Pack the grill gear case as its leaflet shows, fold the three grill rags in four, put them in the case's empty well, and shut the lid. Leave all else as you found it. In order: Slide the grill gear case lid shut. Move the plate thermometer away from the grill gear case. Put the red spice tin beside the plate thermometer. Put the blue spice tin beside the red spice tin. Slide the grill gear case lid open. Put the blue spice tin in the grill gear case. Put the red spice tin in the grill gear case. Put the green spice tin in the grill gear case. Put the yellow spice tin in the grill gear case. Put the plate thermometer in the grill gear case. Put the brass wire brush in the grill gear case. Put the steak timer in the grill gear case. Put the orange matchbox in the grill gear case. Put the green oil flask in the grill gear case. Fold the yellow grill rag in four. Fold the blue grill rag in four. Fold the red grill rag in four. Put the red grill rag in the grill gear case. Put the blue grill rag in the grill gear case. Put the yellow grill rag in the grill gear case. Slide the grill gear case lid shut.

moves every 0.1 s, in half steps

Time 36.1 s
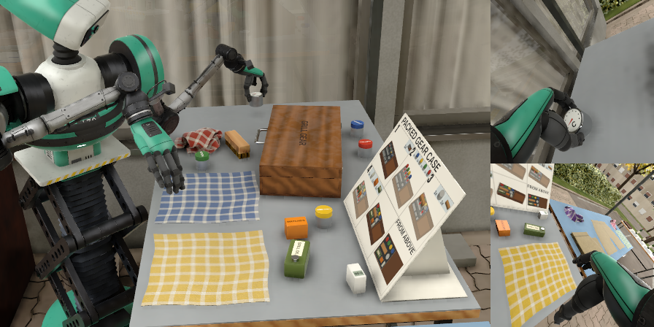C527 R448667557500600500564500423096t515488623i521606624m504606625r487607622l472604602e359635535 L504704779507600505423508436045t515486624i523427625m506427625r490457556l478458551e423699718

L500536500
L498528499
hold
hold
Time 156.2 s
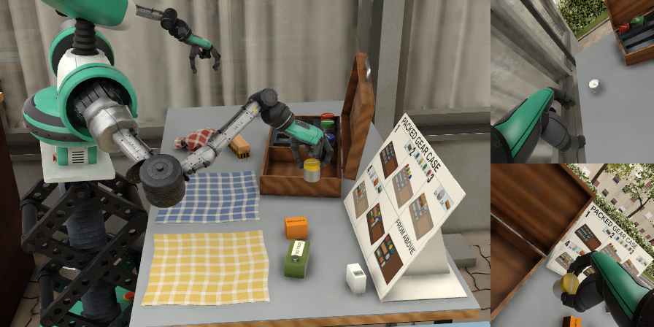C527 R537685606511599499599489495037t516520624i524571625m507572626r490542556l478541551e448665549 L458677783505600501406505467062t515492624i524415625m506415626r490459566l478461559e350607770

R505496598500494500500
R506496605500494500500
R507496609500492500500
R507496609501492498500
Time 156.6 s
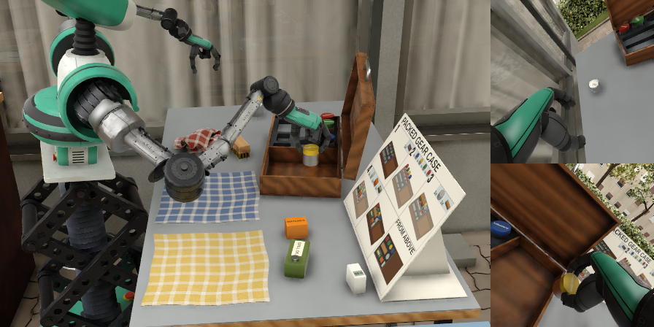C527 R539684627510599499599490500037t516520624i524571625m507572626r490542556l478541551e458671564 L458676783505600501406505467062t515492624i524415625m506415626r490459566l478461559e350607770

R505496608501492498500
R506496606501494498500
R505496608500494500500
R505496608502492501500
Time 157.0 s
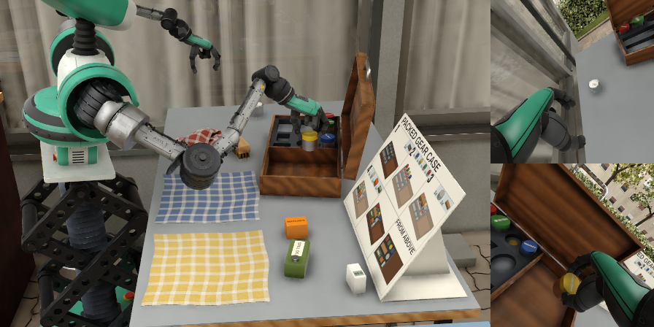C527 R540684649511599500599489504037t516520624i524571625m507572626r490542556l478541551e466673581 L458676783505600501406505467062t515492624i524415625m506415626r490459566l478461559e350607770

R505496602503492499500
R509496593501494498500e521486570
R513498586501496498500
R519500582501496498500
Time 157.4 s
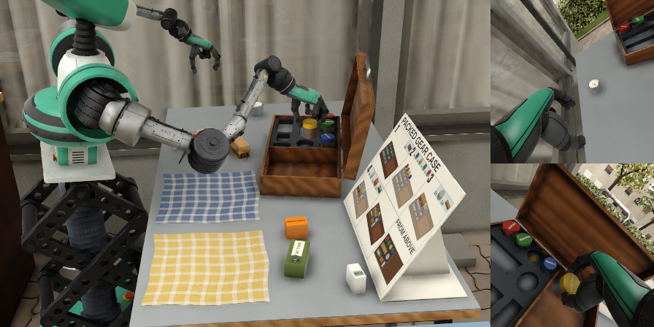C527 R543684669511599501599489508037t516520624i524571625m507572626r490542556l478541551e471670597 L458677783505600501406505467062t515492624i524415625m506415626r490459566l478461559e350608770

R527502578
R534502574500498500500
R541504573
R546506572
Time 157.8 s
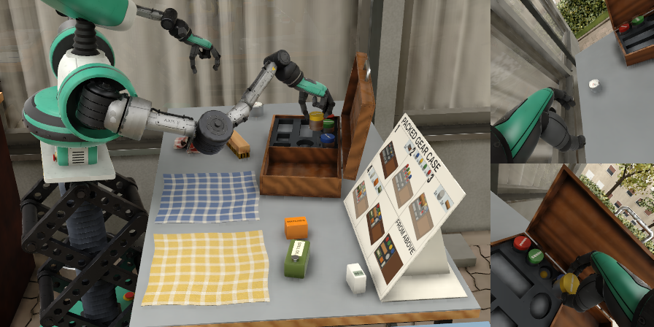C527 R550684684510599500599490509037t516520624i524571625m507572626r490542556l478541551e472665613 L458677783505600501406505467062t515492624i524415625m506415626r490459566l478461559e350607770

R545508563
R540514549
R532518529
R523522513
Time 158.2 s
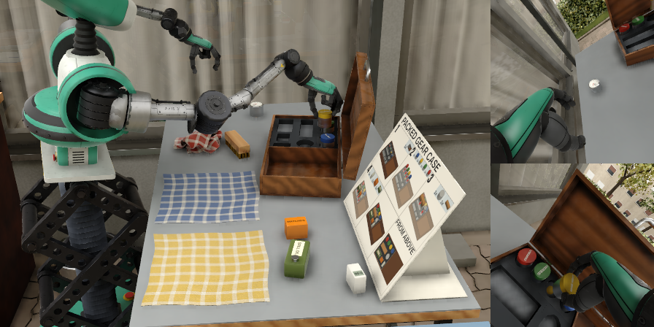C527 R558687693510599500599490509037t516520624i524571625m507572626r490542556l478541551e471657628 L458677783505600501406505467062t515492624i524415625m506415626r490459566l478461559e350607770

R515518501
hold
hold
R501500498
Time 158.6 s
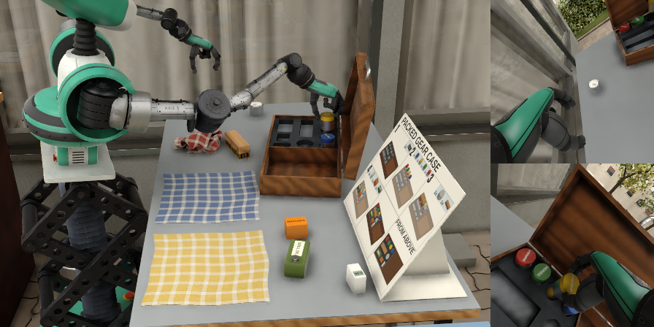C527 R559689693511599501599489509037t516520624i524571625m507572626r490542556l478541551e470656629 L458677783505600501406505467062t515492624i524415625m506415626r490459566l478461559e350608770

hold
R500506500
R501514503501500498500
R503524503
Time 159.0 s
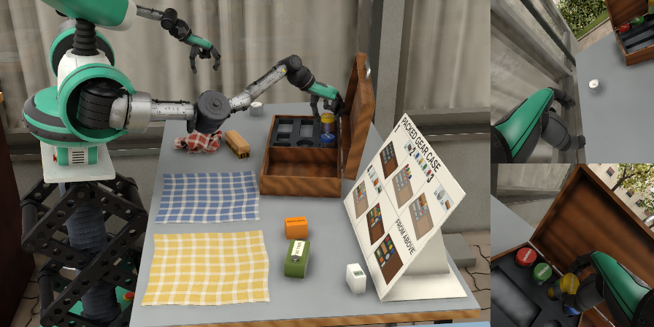C527 R559692693512599501599488509037t516520624i524571625m507572626r490542556l478541551e470657629 L458677783505600501406505467062t515492624i524415625m506415626r490459566l478461559e350608770

R503528503499500497500
R503528503
R501524503
R502516501
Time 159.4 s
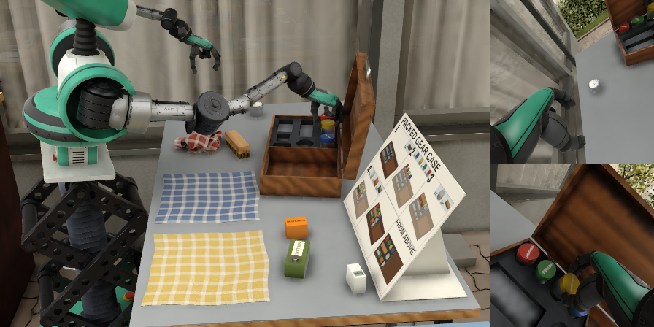C527 R560697694512599500599488509037t516520624i524571625m507572626r490542556l478541551e469658630 L458677783505600501406505467062t515492624i524415625m506415626r490459566l478461559e350608770

hold
R500500500
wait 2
R498500499
R499504497
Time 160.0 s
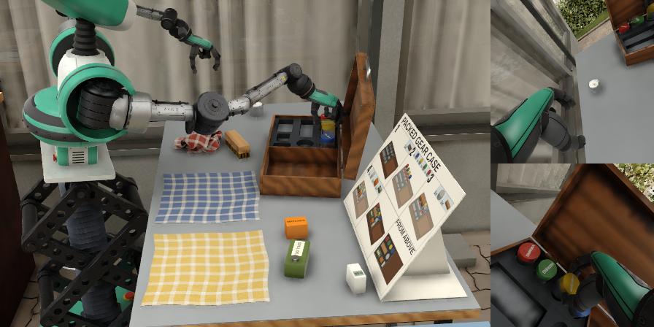C527 R560698694512599500599488509037t516520624i524571625m507572626r490542556l478541551e469659631 L458677783505600501406505467062t515492624i524415625m506415626r490459566l478461559e350608770

R499506497
R498506499
R500510500
R500510500
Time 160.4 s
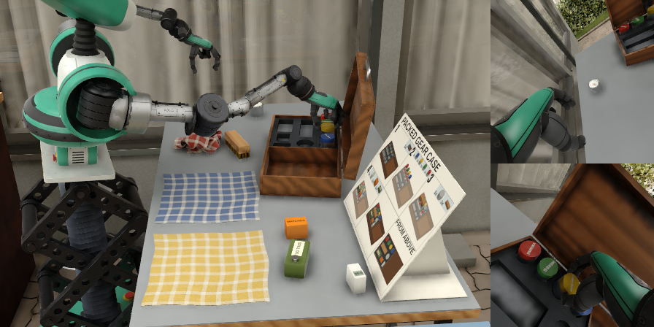C527 R560699694512599500599488509037t516519624i524571625m507572626r490542556l478541551e469660630 L458677783505600501406505467062t515492624i524415625m506415626r490459566l478461559e350608770

R500508500
R500506500
R500506500
R500508500
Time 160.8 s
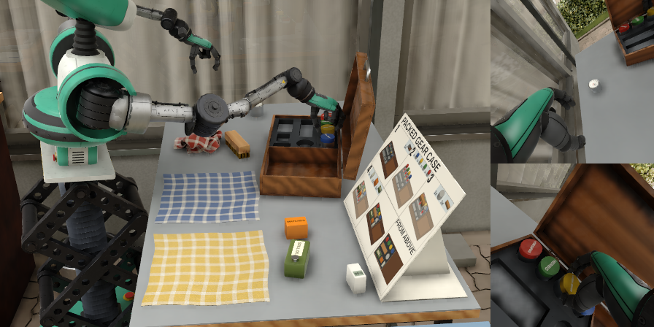C527 R560701694512599500599488509037t516519624i524571625m507572626r490542556l478541551e469660631 L458677783505600501406505467062t515492624i524415625m506415626r490459566l478461559e350608770

R501510498
R501510498
R501508498
R500508500
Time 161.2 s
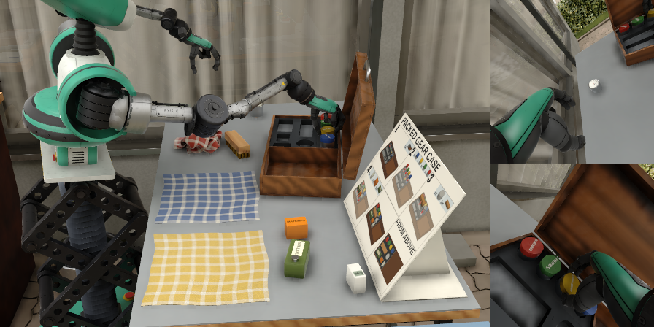C527 R560703694512599501599488509037t516519624i524571625m507572626r490542556l478541551e469660631 L458676783505600501406505467062t515492624i524415625m506415626r490459566l478461559e350608770

R500498500
R501498498
hold
hold
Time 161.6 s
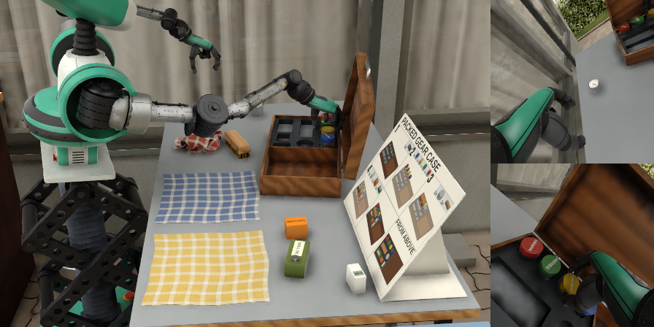C527 R560702694512599500599488509037t516519624i524571625m507572626r490542556l478541551e469660631 L458677783505600501406505467062t515492624i524415625m506415626r490459566l478461559e350608770

hold
R500500500
Rt501513498i499494499m500494498r500501500l500501500
Rt500504500i500498500m500498500r500501500l500501500
Rt500499500i500501500m500501500r500499500l500499500
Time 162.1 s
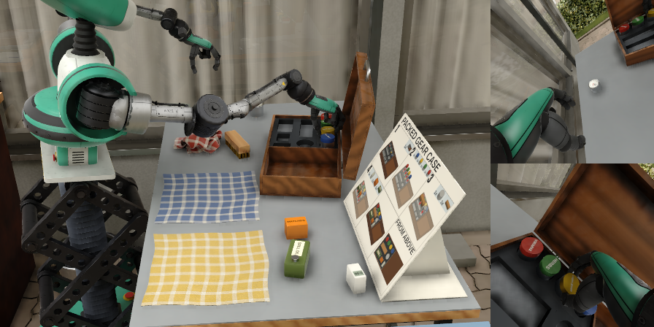C527 R560702694512599500599488509038t516519625i524571626m507572626r490543556l478542551e469660631 L458677783505600501406505467062t515492624i524415625m506415626r490459566l478461559e350608770

Rt500499500i500501500m500501500r500499500l500499500
Rt500498500i500502500m500502500
Rt500498500i500502500m500503500
Rt500496500i500506500m500506500r500500502l501500501
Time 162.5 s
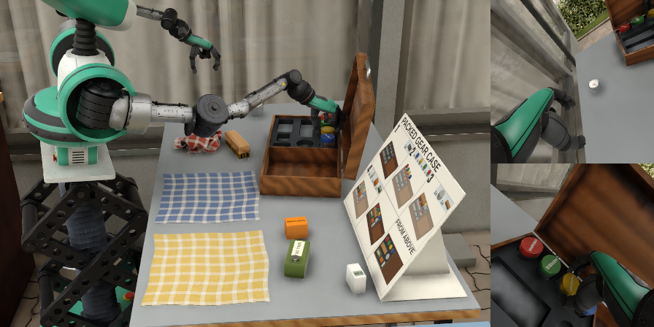C527 R560703694512599500599488509043t516516625i525573626m507575626r490541556l478541551e469660631 L458677783505600501406505467062t515492624i524415625m506415626r490459566l478461559e350608770

Rt500497500m500504500l501500503
Rt499499500i499504500r500499506l501499503
Rt499501500r500499504l501499506
hold
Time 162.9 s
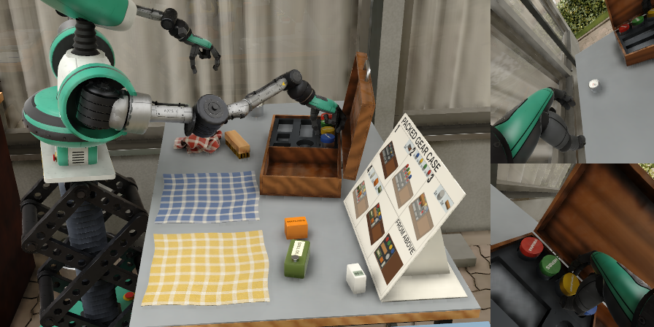C527 R560703694512599500599488509049t515514625i524578626m507579626r490540561l479540555e469660631 L458677783505600501406505467062t515492624i524415625m506415626r490459566l478461559e350608770

Rr500500502l500499504
Rr500500502l500500502
Rr500500502
Rr500500502l500500501
Rr500500502
Rr500500502 L501498503
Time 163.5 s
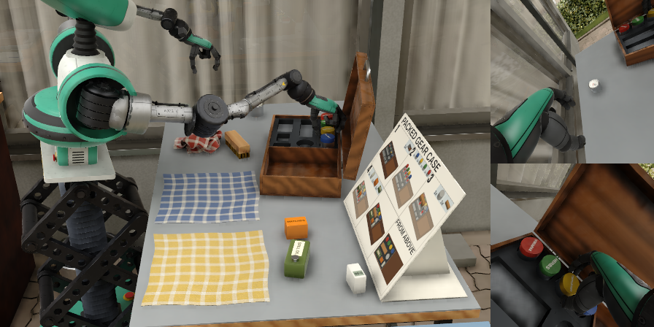C527 R560702694512599500599488509049t515515625i524578626m507579626r490540565l478539559e469660631 L458677783505600501406505467062t515492624i524415625m506415626r490459566l478461559e350608770

L500496511501500498500e496514505
L501494522501498496500e490530511
L503492531502496494500e486542514
L505494538500496494500e487556519
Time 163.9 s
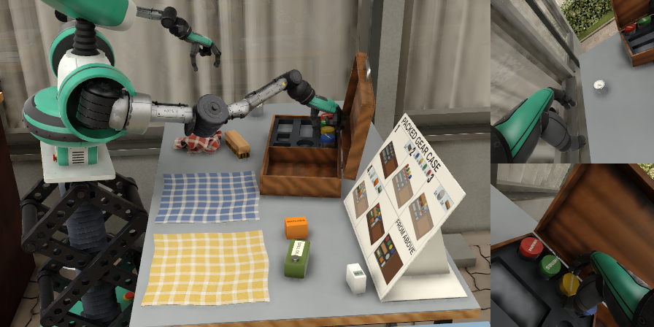C527 R560702694512599500599488509049t515515625i524578626m507579626r490540566l478539559e469660631 L458675788508600502406508466062t515492624i524415625m506415626r490459566l478461559e349613772

L508498543500498494500e494568521
L513498545500498494500e496580522
L516506544500498494500e505594521
L525512537500500496500e518602520
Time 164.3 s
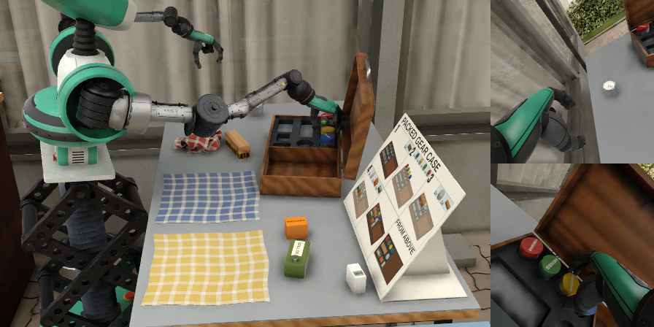C527 R560702694512599500599488509049t515515625i524578626m507579626r490540566l478539559e469660631 L461676797513599502407512464062t515492624i524415625m506415626r490459566l478461559e348629776

L535518526499502497500e534598517
L546522515498504499500e552598510
L558522500498508499500e564592504
L566524484497512501500
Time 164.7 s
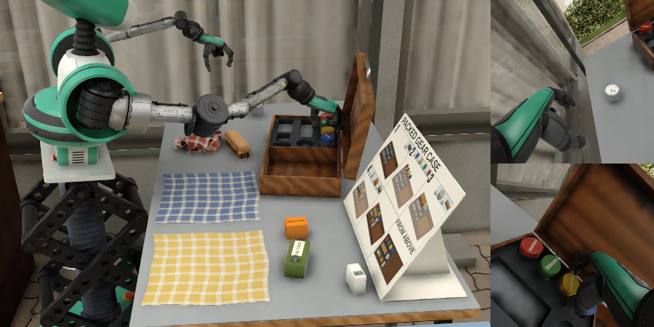C527 R560702694512599500599488509049t515515625i524578626m507579626r490540566l478539559e469661631 L471680799513599499406512468062t515492624i524415625m506415626r490459566l478461559e358649779

L573516469499516502500
L576510455500518504500
L577504447502518505500
L573498441504518506500e592534476
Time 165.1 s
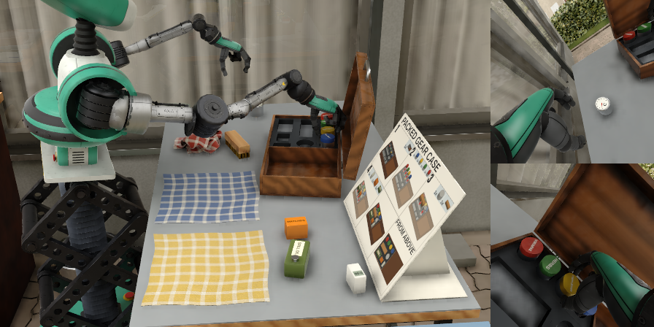C527 R560702694512599500599488509049t515515625i524578626m507579626r490540566l478539559e469661631 L487682790509600498402509480062t515492624i524415625m506415626r490459566l478461559e377661776

L567492439504518506500e584526473
L557488442505518504500e574516474
L546486451503514503500e559506479
L533486461503510503500e545502482
